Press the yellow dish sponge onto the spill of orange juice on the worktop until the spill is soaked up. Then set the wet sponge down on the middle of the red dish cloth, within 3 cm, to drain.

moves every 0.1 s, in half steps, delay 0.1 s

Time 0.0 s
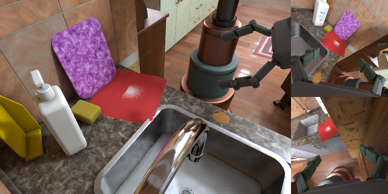C545 R500574487477575439413513548138e526522616 L548575358424553538522466591138e661525396

hold
L483504501496500498500
L454510502492500496500
L416520503484500493500
L382528503478500490500
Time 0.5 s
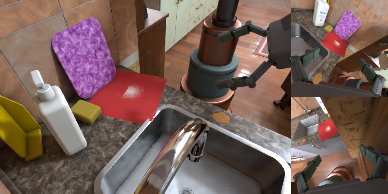C545 R500574487477575439413513548138e526522616 L545576358425554537522468592138e660525395

L361534502474500488500
L354536503471500485500
L352538502470498486500
L352538502469498485489
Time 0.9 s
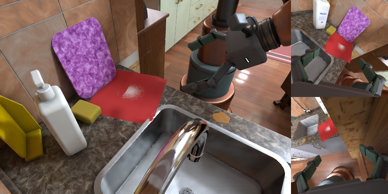C545 R500574487477575439413513548138e526522615 L524581359429564530521478595138e648528389

L351540503470498486500
L351540503470498486473
L351542503471498488500
L351542503471498488470
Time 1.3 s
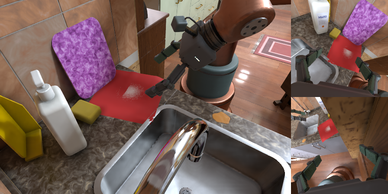C545 R500574487477575439413513548138e526522615 L501587359434573519519492598121e629532383

L351544503471498488500
L352546502473498486476
L358546502474500488500e339524539
L368542502475500489500e343524556
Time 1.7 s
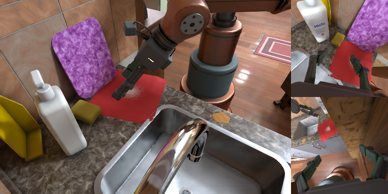C545 R500574487477575439413513548138e526522615 L478594360439579508519505598085e605537384

L399534504479500491500e374522559
hold
L475512505
hold
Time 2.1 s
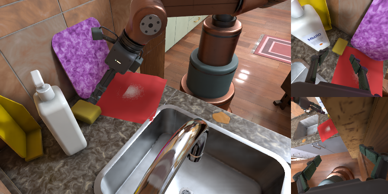C545 R500574487477575439413513548138e526522615 L462599360443582500520513597084e584540392

hold
L500500500
L496506501
L483524501500498500500
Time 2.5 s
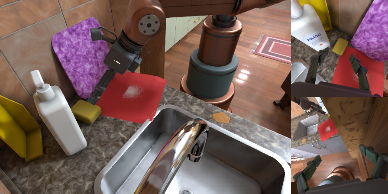C545 R500574487477575439413513548138e526522615 L462599360443582500519514597084e583540393

L466548503500496500500
L450570503500494500500
L441580505500492500500
L443578501
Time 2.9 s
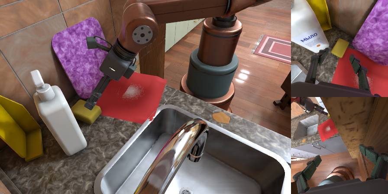C545 R500574487477575439413513548138e526522616 L457607360443582499518514597084e577540395

L449572501500496500495
L455564499
L463554500
L475536498
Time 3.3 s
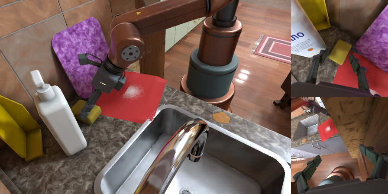C545 R500574487477575439413513548138e526522615 L448618361443582498516513598079e563537400

hold
hold
L500500500498500501473
hold
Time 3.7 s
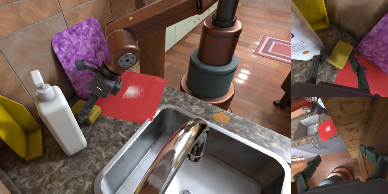C545 R500574487477575439413513548138e526522615 L446622361443582498516513598079e556534403

hold
hold
hold
hold
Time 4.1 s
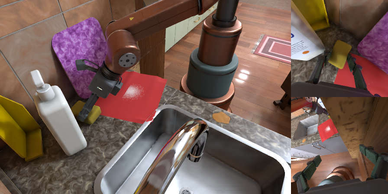C545 R500574487477575439413513548138e526522615 L446622361442582498516514598056e556534403

hold
hold
hold
hold
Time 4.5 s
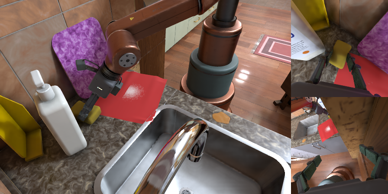C545 R500574487477575439413513548138e526522616 L446622361442582498516514598054e556534403

L507480499
L520460499
L540434498500498497500e585530470
L561420495
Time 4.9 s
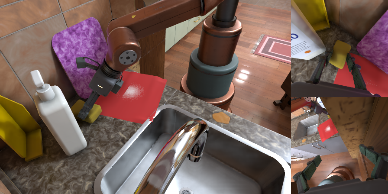C545 R500574487477575439413513548138e526522616 L447619360443582497516514598053e559535402

L584420497503494497500e615540478
L599428500503492497500e610550509
L603442502503490497500e593556539
L597452500503490497500e572552554
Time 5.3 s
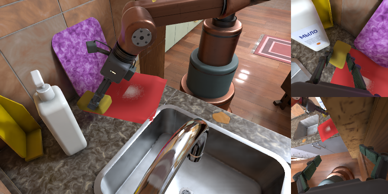C545 R500574487477575439413513548138e526522616 L460607360444583496513513598053e576541398

L571468497e545536543
L541482496e522520526
hold
R500500500 L504500499
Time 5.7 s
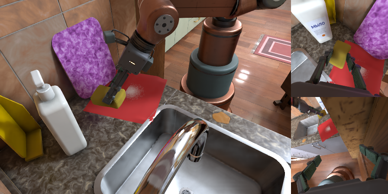C545 R500574487477575439413513548138e526522616 L471601360445583495509512599053e585548405

hold
hold
L527500501499498498500
L556502498499496498500
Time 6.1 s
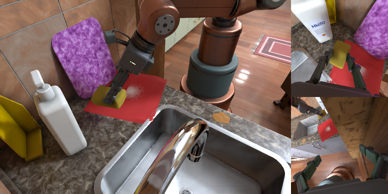C545 R500574487477575439413513548138e526522616 L471602359445583495509512599053e585548406

L594506497500492500500e575528530
L621506495500490500500e593534548
L640508495501490502500e605532553
L647508494500488500500e615524549
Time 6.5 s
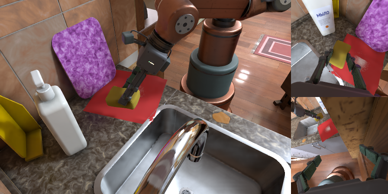C545 R500574487477575439413513548138e526522616 L485602359445583492505512599053e594552409

L651508493502488499500
L651508493502488499500
L651508493502488499500
L650508494500490500500e620496543
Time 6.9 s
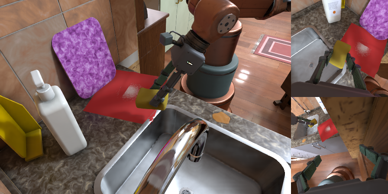C545 R500574487477575439413513548138e526522616 L508604358446584489498512599053e613555417

L650508494500488500500e620490543
L650508494500488500500
L650508491500488500500
L648508493500488500500
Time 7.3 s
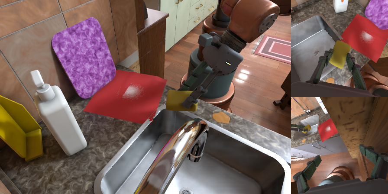C545 R500574487477575439413513548138e526522616 L531605357447583486492512599053e631554424

L645512492500488500500e599470550
L638518493500486500500e591470549
L620534496e575472542
L595550495
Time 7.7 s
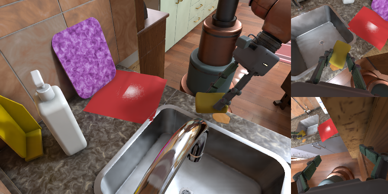C545 R500574487477575439413513548138e526522616 L554607355448583482485512598053e647550432

L561568498
L533576498
L513570500
L503556500
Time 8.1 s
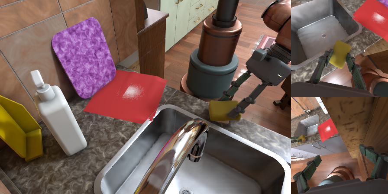C545 R500574487477575439413513548138e526522616 L564617355448583481484512598053e653548436

L500536500
hold
L501508502
hold
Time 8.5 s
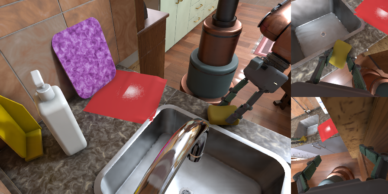C545 R500574487477575439413513548138e526522616 L564622355448583481484512598054e651549437

hold
hold
hold
hold
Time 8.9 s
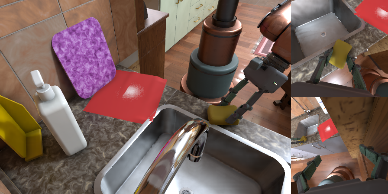C545 R500574487477575439413513548138e526522616 L564622355448583481484512598054e651549437

hold
hold
hold
hold
